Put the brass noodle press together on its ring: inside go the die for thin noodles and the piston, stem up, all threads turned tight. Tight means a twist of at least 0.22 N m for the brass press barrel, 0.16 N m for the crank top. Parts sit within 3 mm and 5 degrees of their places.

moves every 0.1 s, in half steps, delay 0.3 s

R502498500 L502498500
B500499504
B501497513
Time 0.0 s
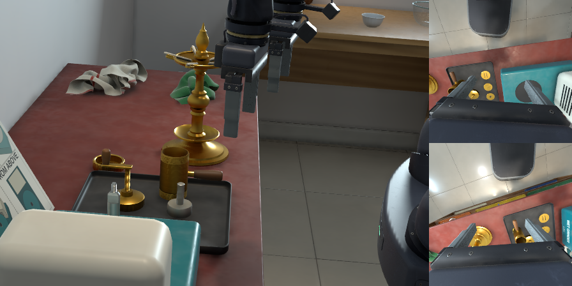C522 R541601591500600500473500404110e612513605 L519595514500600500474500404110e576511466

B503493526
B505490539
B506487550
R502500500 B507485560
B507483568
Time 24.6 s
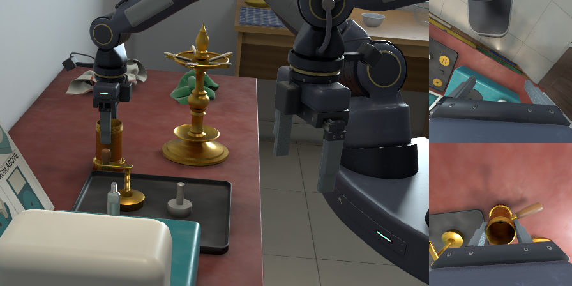C522 R455644612499600500507500600060e517541592 L538595471500600500539500408110e613512469

R501484498500484500500
R503482499500456500500
R502490501500418500500
R502496501500390500500
R502500501500384500500
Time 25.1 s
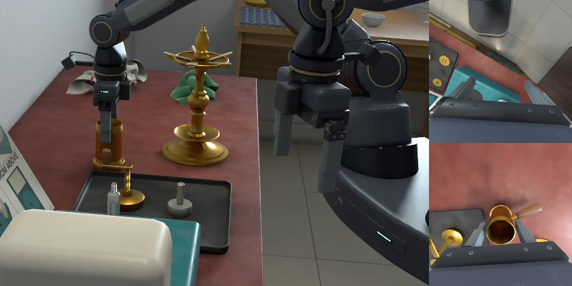C522 R455643611500600500502500600065e518540592 L538595471500600500539500408110e613512469

R503498499500384500500
R503498499500384500500
R503498499500382500500
R503498499500384500500
R502498501500384500500
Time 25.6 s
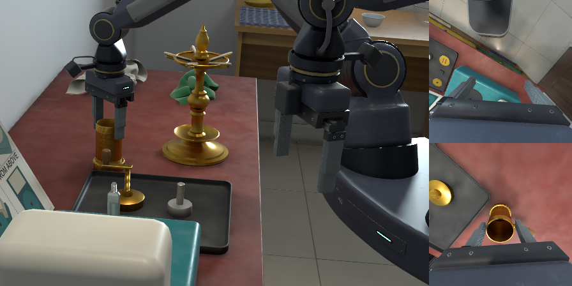C522 R455642612500600500423500564065e519540599 L538595471500600500539500408110e613512469

R502498501500384500500
R503498499500384500500e505506535
R503498499500384500500
R503498499500384500500
R501498498500382500500
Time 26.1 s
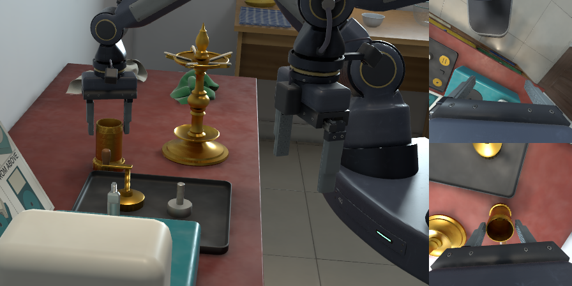C522 R455642612500600500407500464065e520540606 L538595471500600500539500408110e613512469

R501498498500384500500
R503498499500382500500
R503498499500384500500
R503498499500384500500
R502498501500386500500
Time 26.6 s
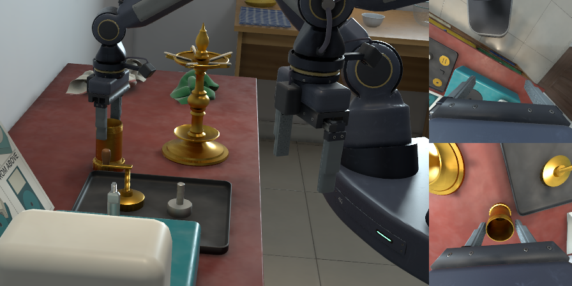C522 R455642611500600500485500401065e522542614 L538595471500600500539500408110e613512469

R502498501500384500500
R503498499500382500500
R503500499500384500500
R503500499500382500500e502518526
R501498498502382501500
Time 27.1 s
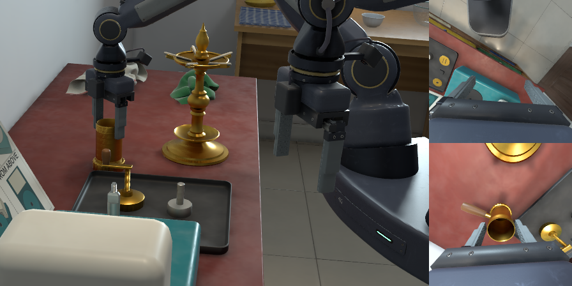C522 R455642612500600500578500437065e523544620 L538595471500600500539500408110e613512469

R501496498502382501500
R503498499500382500500
R503498499500382500500
R503498499500386500500
R503498499500384500500
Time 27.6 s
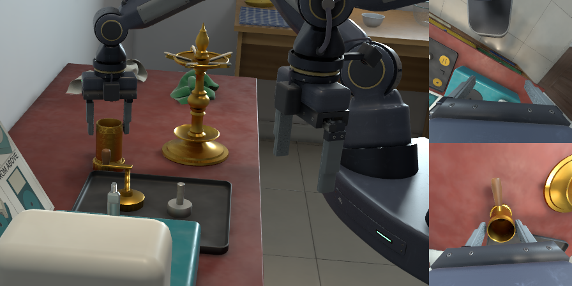C522 R455642611500600500594500535065e524547626 L538595471500600500539500408110e613512469

R503498499500384500500e501522523
R500504500500402500500
R503512499500432500500
R501512498500464500500
hold
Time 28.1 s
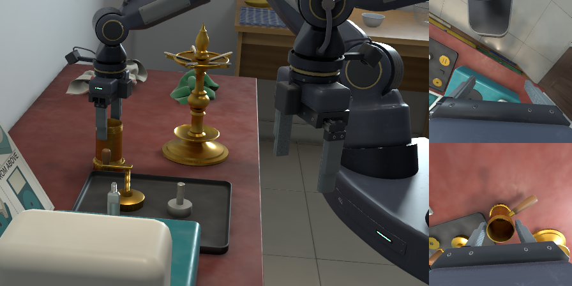C522 R455642612500600500516500599065e524551631 L538595471500600500539500408110e613512469

R503500499
R503498499499500502500
hold
R503498499500500500460
R503498499500500500460
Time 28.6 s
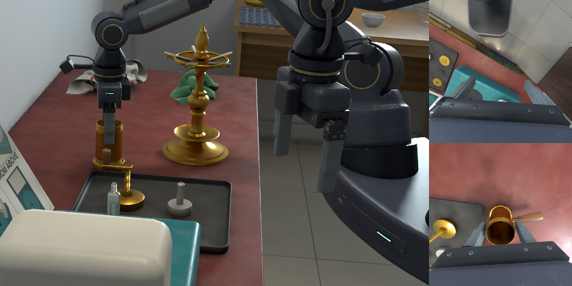C522 R455644612500600500483500599065e524554633 L538595471500600500539500408110e613512469

R503498499500500500460
R503498499500500500460
R503498499500500500490
R503500499500510500490
R503506499500526500490
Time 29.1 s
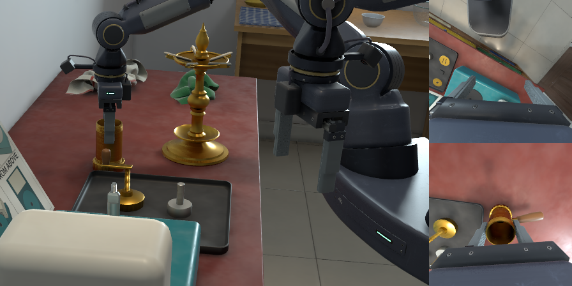C522 R455644612500600500482500598057e524554633 L538595471500600500539500408110e613512469

R502508501500552500500
R502508501500582500500
R503508502500604500500
R503508502500610500500
R503508502500610500500e496492488
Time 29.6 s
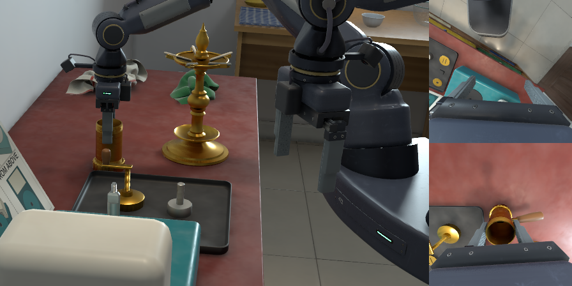C522 R455644612500600500501500600057e524553632 L538595471500600500539500408110e613512469

R503508502500610500500
R504508501500608500500
R504508501500610500500
R504508501500608500500
R504508501500610500500
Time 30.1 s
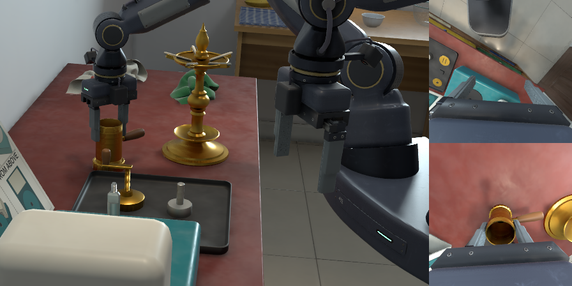C522 R455644612500600500582500558057e523550628 L538595471500600500539500408110e613511469

R504508501499608502500
R506508499499608502500
R506506499499608502500
R506506499500608500500
R506506499500608500500e495496482
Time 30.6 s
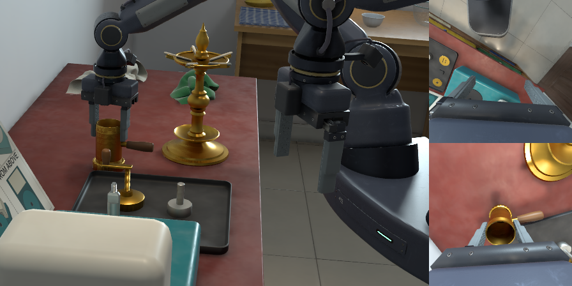C522 R455645612500600500593500464057e522546622 L538595471500600500539500408110e613511469

R504506498500610500500
R504506498500608500500
R504506498500608500500
R504506498500610500500
R502506497500612500500
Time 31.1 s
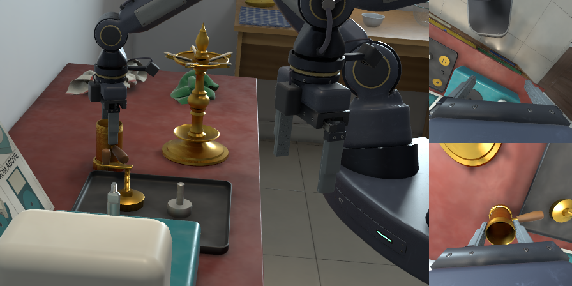C522 R456645612500600500522500403056e522544617 L538595471500600500539500408110e613512469

R502506497500608500500
R502506497500606500500
R502506497500608500500
R502506497500610500500
R502506497500610500500
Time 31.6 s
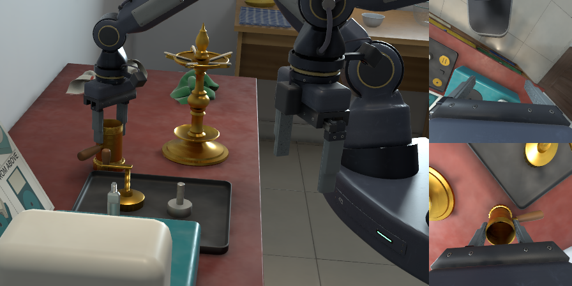C522 R455645612500600500432500427056e520542610 L538595471500600500539500408110e613512469

R501506498500608500500e491504477
R501506498500610500500
R501506498500610500500
R501506498500608500500
R501506498500608500500
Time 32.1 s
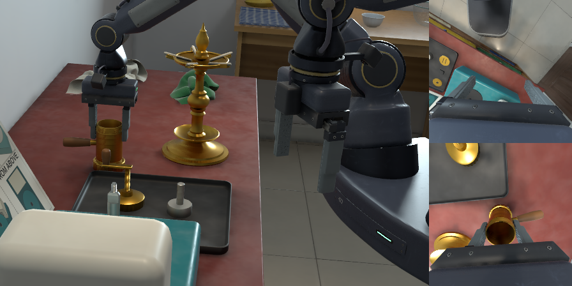C522 R455645611500600500401500515056e519541603 L538595471500600500539500408110e613512469

R500506500500608500500
R502506501500610500500
R502504501500592500500
R503502499500566500500
R503502499500536500500
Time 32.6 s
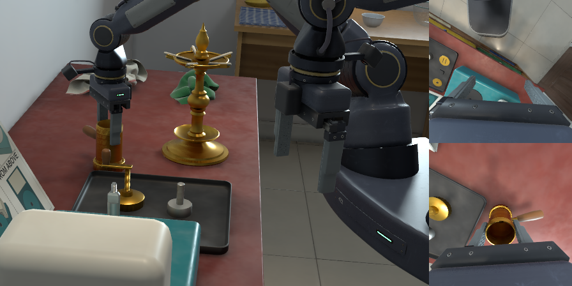C522 R455645612500600500458500591056e517541595 L538595471500600500539500408110e613512469

hold
R503502499500504500500
hold
R503498499
hold
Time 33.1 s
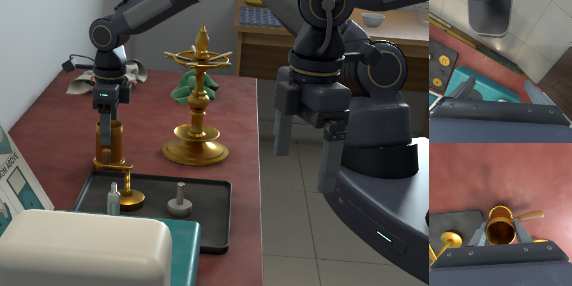C522 R455645612500600500506500600056e516542591 L538595471500600500539500408110e613512469

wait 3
R503498499500500500510
R503498499500500500509
hold
hold
R503494499500496500500
R503484499500488500500
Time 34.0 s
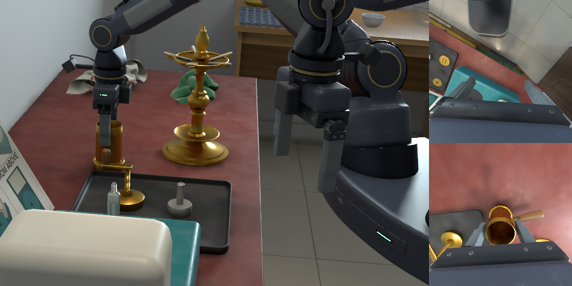C522 R455645612500600500507500600066e516542591 L538595471500600500539500408110e613512469

R504480498500462500500
R503488499500422500500
R502496501500390500500
R502498501500378500500
R503498499500376500500
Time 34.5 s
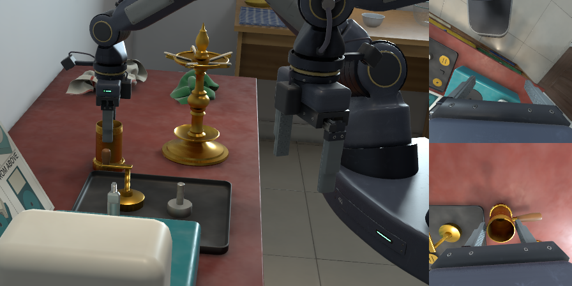C522 R455643611500600500487500599065e517541592 L538595471500600500539500408110e613512469

R503498499500376500500
R501498498500374500500
R503498499500376500500
R503498499500378500500
R502498501500376500500
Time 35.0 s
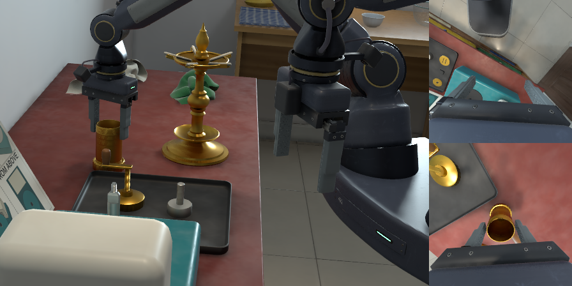C522 R455643612500600500406500535065e519540599 L538595471500600500539500408110e613512469

R503498499500378500500
R503498499500376500500e504508537
R503498499500376500500
R502498501500376500500
R501498498500378500500
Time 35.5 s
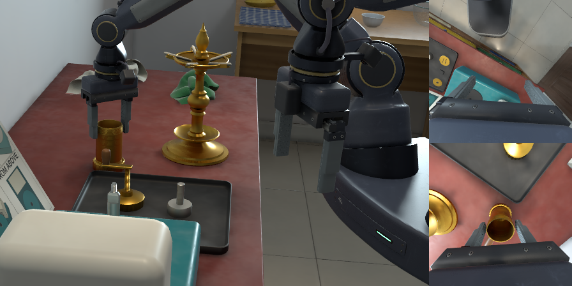C522 R455643612500600500426500432065e521540607 L538595471500600500539500408110e613512469

R501498498500374500500
R503500499500378500500
R503500499500378500500
R503498499500376500500
R503498499500376500500
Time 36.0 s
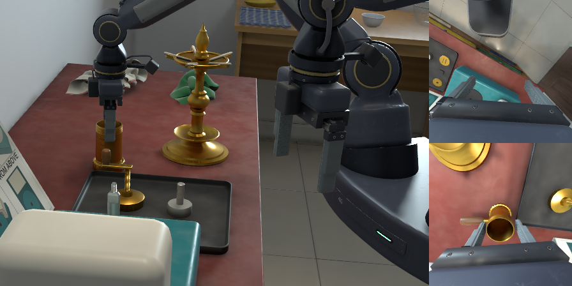C522 R455643612500600500528500404065e522542615 L538595471500600500539500408110e613512469

R503498499500376500500
R503498499502376501500
R502498501502378501500
R503498499500378500500e502520528
R501498498500374500500
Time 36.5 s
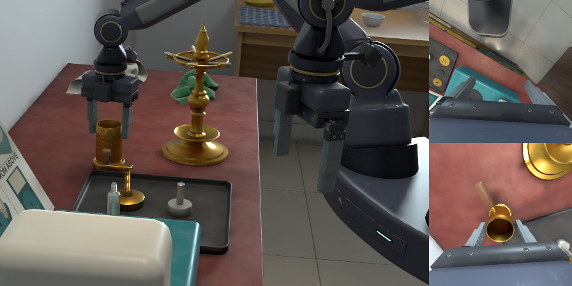C522 R455643612500600500598500482065e523545622 L538595471500600500539500408110e613512469

R500498500500374500500
R503498499500376500500
R503498499500378500500
R503504499500392500500
R503518499500426500500
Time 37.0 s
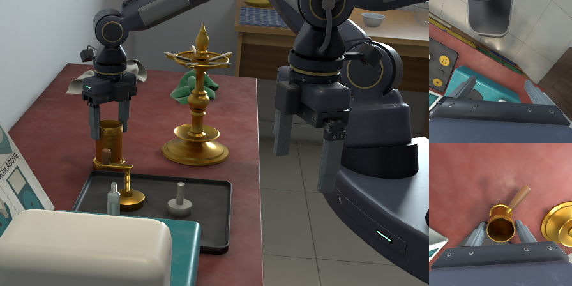C522 R455643612500600500560500580065e524549628 L538595471500600500539500408110e613512469

R501522498500458500500
R501512498499482502500
hold
R503502499500500500500
hold
